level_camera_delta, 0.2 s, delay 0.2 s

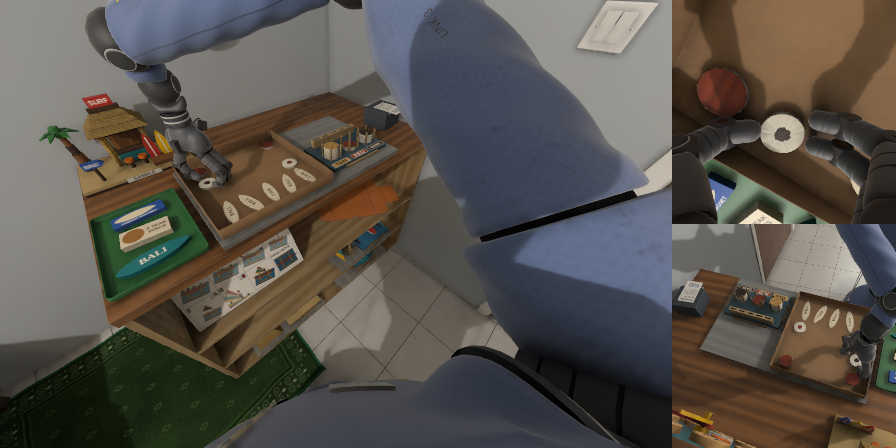R -389 425 558, 0 100 0, 97 0 -24, 48, tips 0 -35 158, 15 34 160, -15 35 160. Base. Camera 454, 0 74 67, 100 0 0

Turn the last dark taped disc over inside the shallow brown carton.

R500500500500500500490t500504500i500495500m500495500 B500500500
